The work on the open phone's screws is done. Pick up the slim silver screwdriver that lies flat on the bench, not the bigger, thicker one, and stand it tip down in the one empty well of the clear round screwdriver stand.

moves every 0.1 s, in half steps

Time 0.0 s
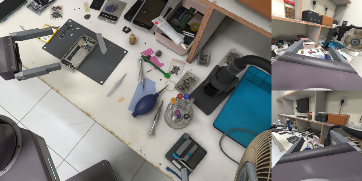C567 R538617260496507600596471506110e519552191 L442640343595507530530504405110e377572322

R500500497 L500498497
R503496498 L505502497501506502500
R505494497500500497500 L511506495502514506497
R509488496501502494500 L523514488505530514500
R514480492501502492500 L536526482508548521489
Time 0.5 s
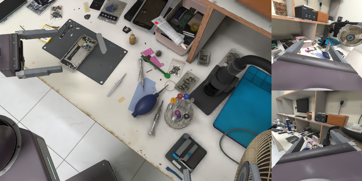C567 R539615259497507600595469505110e518551190 L445642342598513515514508401098e381571325

R517472490500504490500 L545540477511566532500
R522468489501504487500 L547554476512576541490
R525462487501504484500 L546562482515580548500
R527456483500506483500 L541566492519580550488
R526452481500506480500 L544566510526576553500
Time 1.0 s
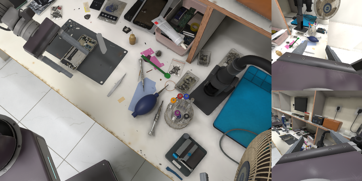C567 R545605256502507600590456501110e513546188 L457658338573552455442511419077e408569335

R523450481500506480500 L549564527534572554490
R522448479500506480500 L563556543543566550500
R521448478500506480500 L581548555549562544492
R519448479500506480500 L598538558550554536500
R515450480502506482500 L608528555551544527497
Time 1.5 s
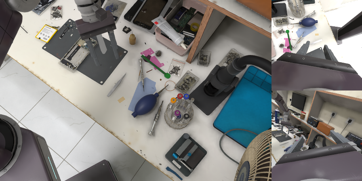C567 R551592252509507599580440497110e505539186 L478672352515590458406501467056e443573333

R512452482500504483500 L610520547547536518500
R509454481500504483500 L604514536541530510500
R506460484500504486500 L589514525532522504500
R503466488501504487500 L569518517524514503500
R501474492 L544520510516508501500
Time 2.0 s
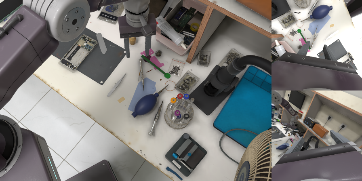C567 R554582248513506599572430495110e498535184 L502676359501599486401499489056e463581325

R501482494501502494500 L523518505509506499500
R499490496 L510512503
hold
hold
hold
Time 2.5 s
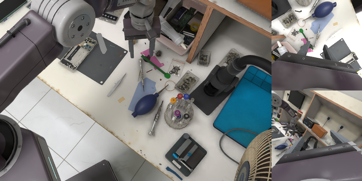C567 R554580247514506599570429494110e497534184 L504678360501599488400500491056e465585324

hold
hold
hold
R496496498 L496498498
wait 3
R499500498
R499512498e500512500 L499510498e502514499
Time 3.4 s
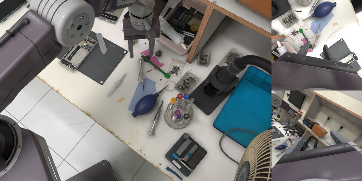C567 R554580247514506599570429494110e496534184 L504678360501599488400500490056e465584324

R499528498e500530500 L499526498e500532500
R499542498e500542500 L498540497e500544500
R499546498e503546500 L499546498e500548500
R496544498e500544500 L499544498e500548500
R496532498e496538501 L499534498e500540500
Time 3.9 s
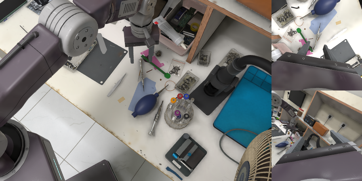C567 R554591247514506599570429494110e497544184 L504689360501599488400500490056e465595324

R496516498e496522501 L498516497
hold
R499498498
hold
hold
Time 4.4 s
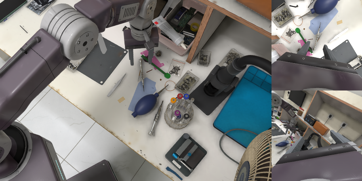C567 R554593247514506599570429494110e496547184 L504691360501599488400500490056e465597324

L499508506500500500460
L500518510
L498536511
L500548510503500500500
L500550507
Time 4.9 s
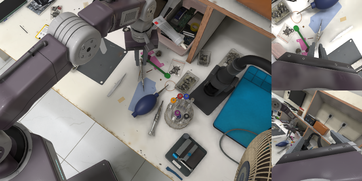C567 R554593247514506599570429494110e496547184 L504698362501599488400500490016e465606325

L500544503
L498530501
L498518501
hold
hold
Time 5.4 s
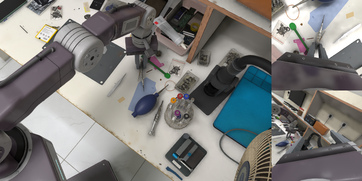C567 R554593247514506599570429494110e496547184 L504705363501599489400500491016e465614325

hold
L499500498500500500484
hold
hold
hold
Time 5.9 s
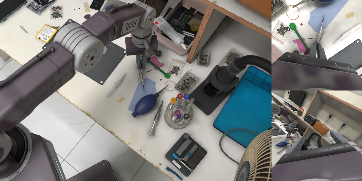C567 R554593247514506599570429494110e496547184 L504705363501599489400500490007e465614325

hold
hold
L498492497
L495478493
L494452482
L496428466
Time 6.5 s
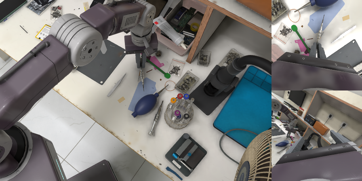C567 R554593248514506599570429494110e496547184 L504699361501599489400500490007e466605325

L499412444
L504406423503500500500
L512414413516504501500
L516428412530506501500
L518444423540506501500
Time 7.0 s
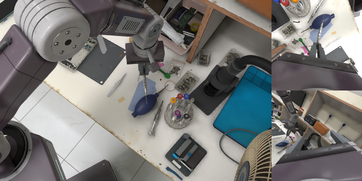C567 R554593247514506599570429494110e496547184 L506678341501600506400502493007e466573309

L519454434544506500500
L519464444542506500500
L518470450536504499500
L519472452536504499500
L522472448539504499500
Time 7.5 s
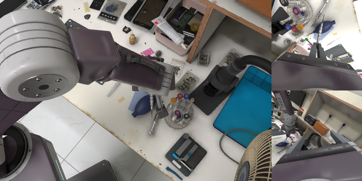C567 R554593247514506599570429494110e496547184 L511670328502593538400503499007e468561288

L530466439546506499500
L539462430555506498500
L550458425562508497500
L557458425565508498500
L562460429565508498500
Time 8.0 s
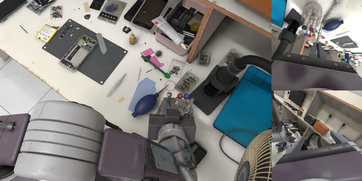C567 R554593247514506599570429494110e496547184 L525659308508558581400502508007e477569262

L564462435564508496500
L561464444559508497500
L559468455553508499500
L551476468540506498500
L540484481526504499500
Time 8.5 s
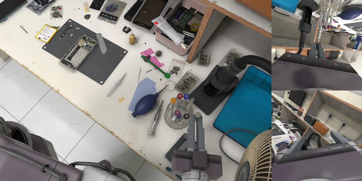C567 R554593247514506599570429494110e496547184 L541651294514517597401499515007e485596246

L526490491513502501500
R496498501 L514494500506500501500
L506496501
hold
hold
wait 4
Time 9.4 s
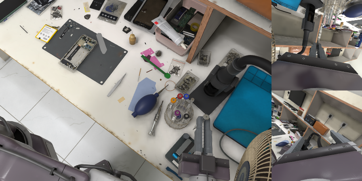C567 R554593247514506599570429494110e496547184 L544650293515513598401498515007e486603245

L495500503
hold
L497498502
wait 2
L498498511
L499498523
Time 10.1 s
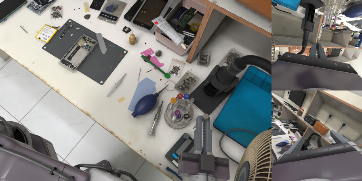C567 R554593247514506599570429494110e496547184 L544650294514513598401498515007e486603245

L502500540501498502500
L503506552
L504518554
L504530546500500500500
L501538526
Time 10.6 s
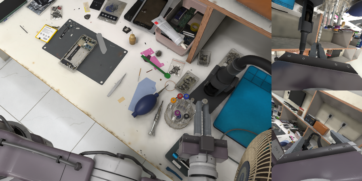C567 R554593247514506599570429494110e496547184 L546654306513513598401497513007e489605252

L498538511
L497528502
L496516501
L493512500
L488512501
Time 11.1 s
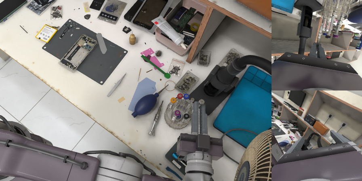C567 R554593247514506599570429494110e496547184 L545661308513513598401497514007e489611253

L492510499
L497506495
L501504494
L504502495
L506502498500500500500
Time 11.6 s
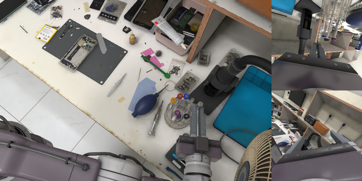C567 R554593247514506599570429494110e496547184 L545663307513513598401497513007e489614252

L506504501
L505504507
L503502508
L501502509
L497502510
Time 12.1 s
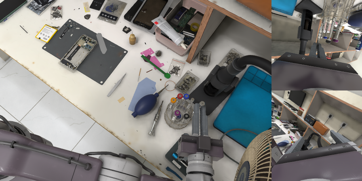C567 R554593247514506599570429494110e496547184 L547665308513513598401496513007e489617253

L491504509
L489504508
L488502504
L488502501
L489502495
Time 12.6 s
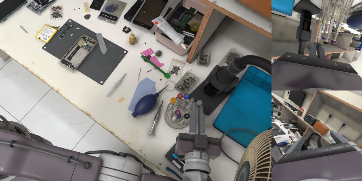C567 R554593247514506599570429494110e496547184 L545666309513513598401497514007e489615253

L493504493
L499504496
L504504499
L503504500
L500506500
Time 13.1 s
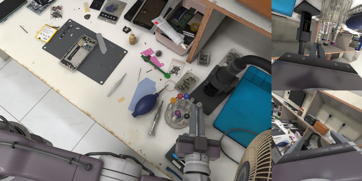C567 R554593247514506599570429494110e496547184 L545667308513513598401497513007e489618253

L498508501
L496508501
L496506501
L497504500
L498502501
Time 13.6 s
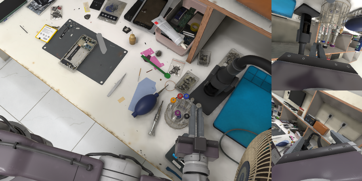C567 R554593247514506599570429494110e496547184 L545670308513513598401497513007e488621253

hold
hold
hold
L496504501
L496512501
L496518501
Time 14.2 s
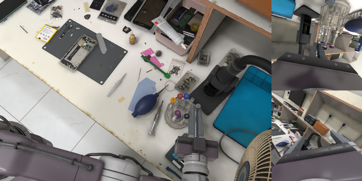C567 R554593247514506599570429494110e496547184 L545671308513513598401497513007e488622253

L497520502
L498518501
L498516501
L497510500
L496504501500500500510
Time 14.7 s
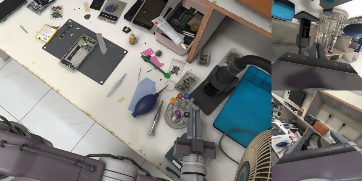C567 R554593247514506599570429494110e496547184 L545676308513513598401497513007e487629253

L496500501500500500509
hold
hold
L498498501
hold
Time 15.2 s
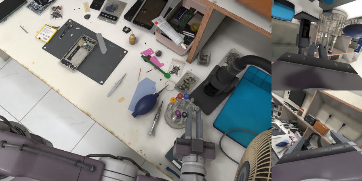C567 R554593247514506599570429494110e496547184 L545676308513513598401497513016e487629253

hold
L495498493
L494498482
L492494464
L488490449500502500500
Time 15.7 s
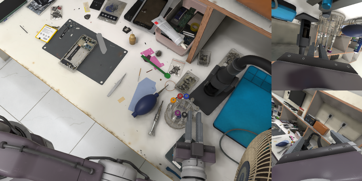C567 R554593247514506599570429494110e496547184 L545676304513513598401497513016e486630251

L482474441500506500500
L480458441500508500500
L480446455500508500500
L484446474500506500540
L490458490500504500540
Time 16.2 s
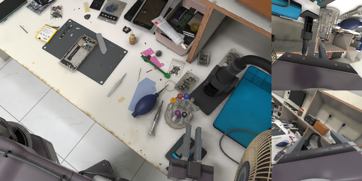C567 R554593247514505599570429494110e496547184 L541666291520512597402496520016e486612242

L493474497500502500540
L496486501499500498520
hold
hold
hold
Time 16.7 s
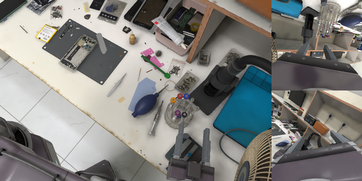C567 R554593247514506599570429494110e496547184 L541662291521513597402497521060e485608242

hold
hold
hold
hold
hold
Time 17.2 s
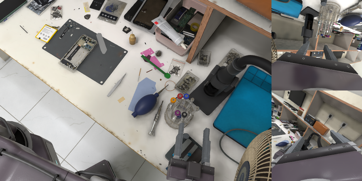C567 R554593247514506599570429494110e496547184 L541662291521513597402497521060e485608242

hold
hold
hold
hold
hold
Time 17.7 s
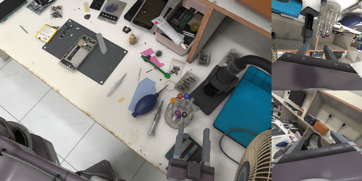C567 R554593247514506599570429494110e496547184 L541662291521513597402497521060e485608242

done
